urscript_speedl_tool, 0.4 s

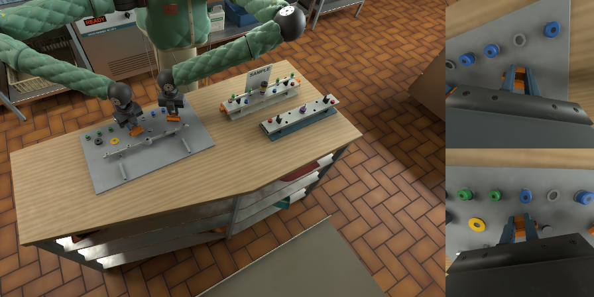R -359 911 697, -1 100 0, 73 0 68, 19. L -187 910 782, 0 100 1, 100 0 -5, 19. Base. Camera 938, 4 84 55, 100 -5 0

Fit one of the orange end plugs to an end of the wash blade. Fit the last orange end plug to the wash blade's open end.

speedl(in_tool([-0.059, 0.060, -0.119, -0.01, -0.01, -0.21]), a=5) # right
rq_move(255) # right
speedl(in_tool([0.025, 0.089, -0.150, -0.01, 0.00, 0.12]), a=5) # left
rq_move(253) # left
set_base([0.000, 0.000, 0.003])
